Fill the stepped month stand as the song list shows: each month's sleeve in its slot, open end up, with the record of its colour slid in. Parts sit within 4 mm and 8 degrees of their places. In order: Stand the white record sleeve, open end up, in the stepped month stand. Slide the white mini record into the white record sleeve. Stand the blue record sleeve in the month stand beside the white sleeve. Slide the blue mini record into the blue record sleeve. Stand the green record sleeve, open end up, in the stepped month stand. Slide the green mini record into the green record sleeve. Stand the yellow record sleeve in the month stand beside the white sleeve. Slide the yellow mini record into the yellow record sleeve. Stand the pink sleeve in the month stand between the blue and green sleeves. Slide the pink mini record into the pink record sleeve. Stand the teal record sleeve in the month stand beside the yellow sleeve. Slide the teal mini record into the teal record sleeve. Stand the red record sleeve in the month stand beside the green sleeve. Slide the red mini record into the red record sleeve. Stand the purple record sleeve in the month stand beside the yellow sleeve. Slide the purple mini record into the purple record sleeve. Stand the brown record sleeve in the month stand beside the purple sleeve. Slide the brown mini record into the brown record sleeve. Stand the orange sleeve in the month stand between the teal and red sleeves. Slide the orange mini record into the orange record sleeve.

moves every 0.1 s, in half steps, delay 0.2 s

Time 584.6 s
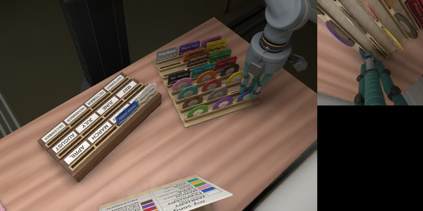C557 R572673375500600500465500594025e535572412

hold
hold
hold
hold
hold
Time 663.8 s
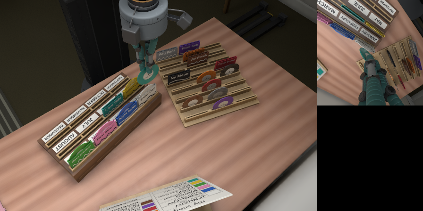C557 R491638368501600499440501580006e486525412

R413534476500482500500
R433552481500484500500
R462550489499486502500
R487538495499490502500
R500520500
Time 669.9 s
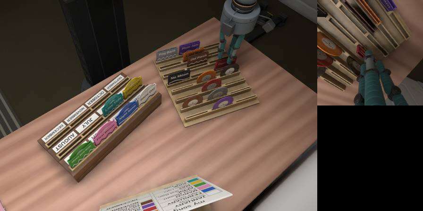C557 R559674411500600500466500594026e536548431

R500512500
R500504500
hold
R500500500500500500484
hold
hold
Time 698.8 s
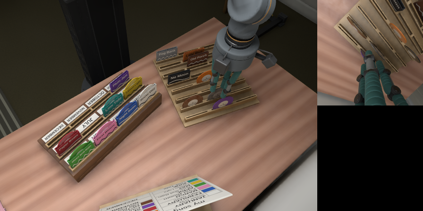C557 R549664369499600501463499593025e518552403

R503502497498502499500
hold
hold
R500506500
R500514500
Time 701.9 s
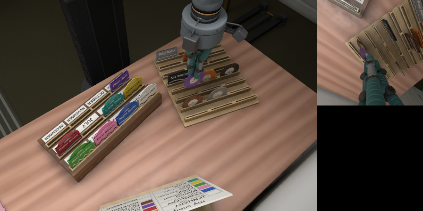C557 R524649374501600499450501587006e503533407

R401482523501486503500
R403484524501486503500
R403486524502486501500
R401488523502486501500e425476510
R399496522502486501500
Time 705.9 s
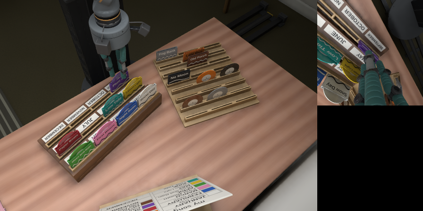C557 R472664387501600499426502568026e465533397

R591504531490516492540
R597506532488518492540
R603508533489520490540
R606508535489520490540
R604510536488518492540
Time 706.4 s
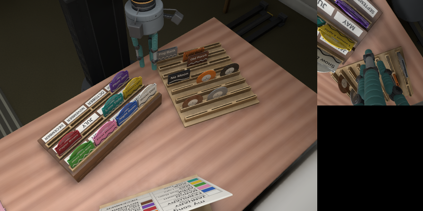C557 R497664396506599488438513578034e481532411

R605510534488518492540
R605510534489520490540
R601508533489520490536
R589508529488518492500
R567506521489514494500
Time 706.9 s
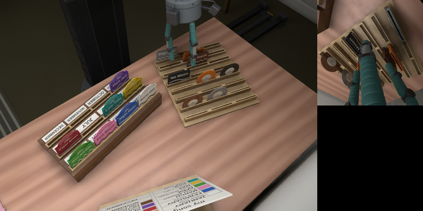C557 R526667406511596476456527586078e504537425

R540504512493510495500
R518502504
R504500501499500497500
hold
hold
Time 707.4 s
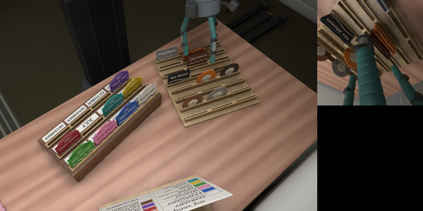C557 R539668410512594468466534588101e518540435

R498512499
R494524498500498500500e491526497
R494528498
R498524499
R500516500
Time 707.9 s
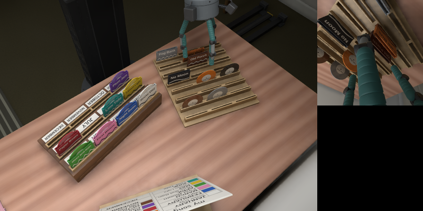C557 R538671409513594468465534587101e517543435

hold
hold
R498498499500500500489
hold
hold
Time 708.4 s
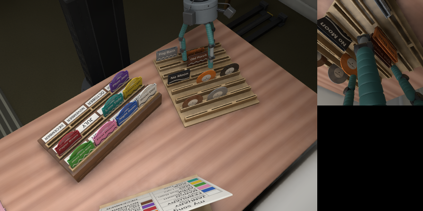C557 R538674409513594468465534587101e517547435

hold
R504500501
R519498507500502500500
R536496512500504500500
R545498516500504500500
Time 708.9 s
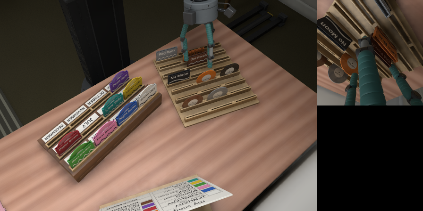C557 R538674410513594468465534587090e517546435

R543500515500504500500
R526502509
R508504503500500500508
hold
hold
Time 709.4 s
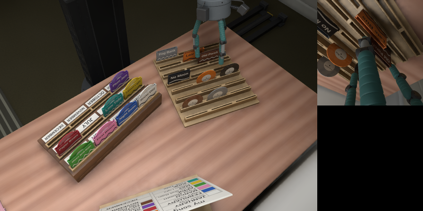C557 R548674413511594468468534588090e526546438

hold
hold
R501490498
R500480500
R499478502
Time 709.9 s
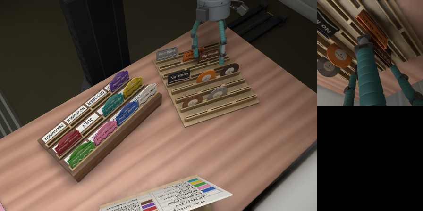C557 R548674413512594468467534588098e526547438

R501480503500500500460
R501490504506500502460
R503498510511500504460
R504502512514500507460
R506502515518500508460
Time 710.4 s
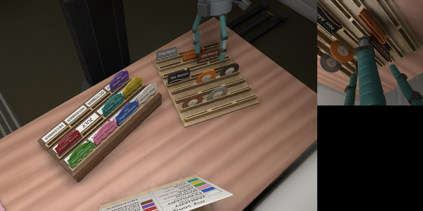C557 R548669414511595471467531589090e525542438

R504502514517500506460
R502502511515500505460
R501500509513500505466
R504500508511500504500
R501500504
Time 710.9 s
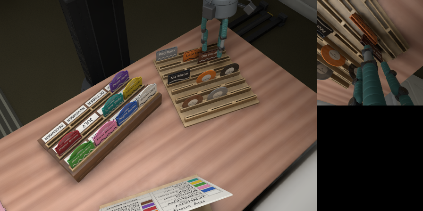C557 R548670417505599486466515593046e531539433

R498500499
hold
hold
hold
hold
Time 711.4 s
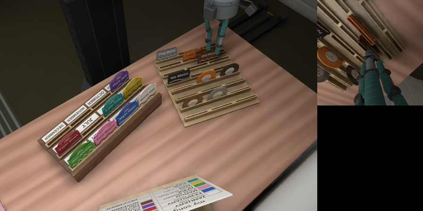C557 R548670418504599490465511593026e533539433

R503496503511500491500
R504494508522500486500
R502494507518500489500
R502496507511500498500
R501498509509500505500e503500497
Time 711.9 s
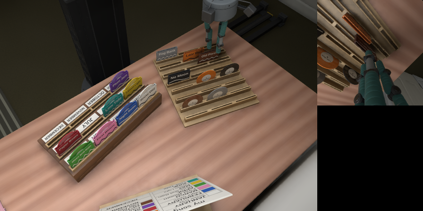C557 R549669419510599499466505594026e530538429

R502500507506500508500
R492498504501500515500
R492496499495500520500
R491504497492500518500
R496504494492500512500
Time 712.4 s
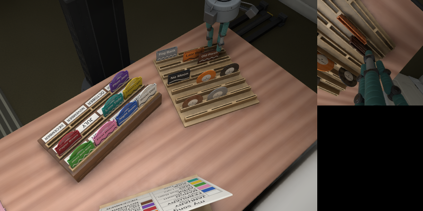C557 R550669421507600504465498594026e531539428

hold
hold
R496508501
R497518503499502502500
R499530502
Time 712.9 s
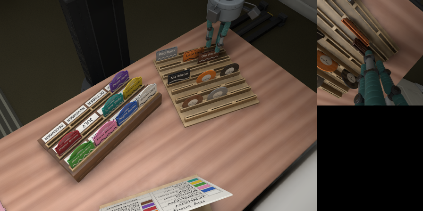C557 R549669421500600500466500594026e533540431

R501538498
R499532497
R500520500
R499508502
hold
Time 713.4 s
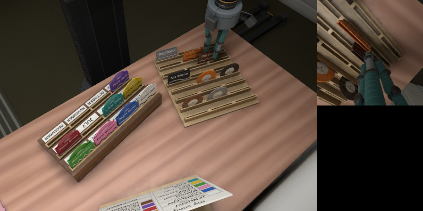C557 R549678421499600500467499594026e537546429

hold
R500500500500500500485
hold
hold
hold
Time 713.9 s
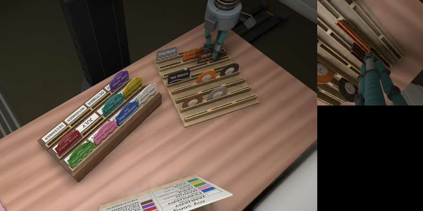C557 R549678421499600500467500594021e538547429

R500498500
R500484500
R499464497500498500496
R486440493500496500500
R469424485500494500500
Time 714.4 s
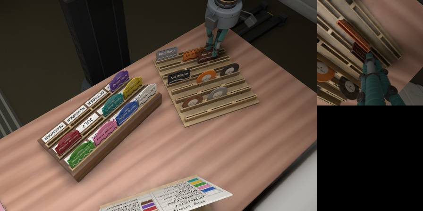C557 R549676421499600500466500594014e537546429

R444432472499492502500
R423446460499490502500
R410460454501488503500
R406468453501488503500
R406474453499490504500
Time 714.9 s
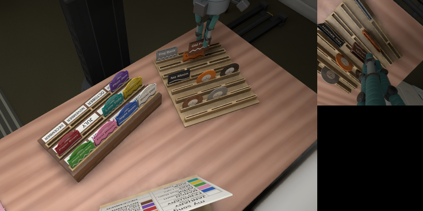C557 R535659414500600499459501591013e522530429

R406474453499488504500
R407474451499488504500
R407474451499490502500
R406474453499488502500
R406474453499488502500
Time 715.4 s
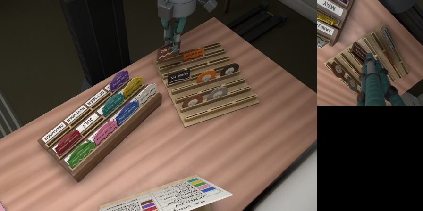C557 R510651401498600498449501586013e502523421

R406474453499488504500
R407474451499488504500
R407478451499490502500
R407484451499490502500
R407500451497488501500
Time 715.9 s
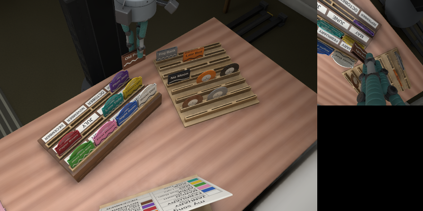C557 R484644387497600497440501580013e480518417

R412520455497488503500
R428552462499488504500
R448578472499488504500
R472584484497490503500
R490576492496490501500
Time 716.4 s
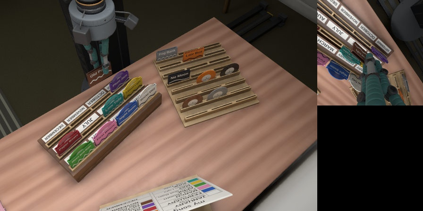C557 R460650376496600496431500573013e463522406

R501562498497492501500
R504548499497494501500
R504530499497494501500
R504512499
hold
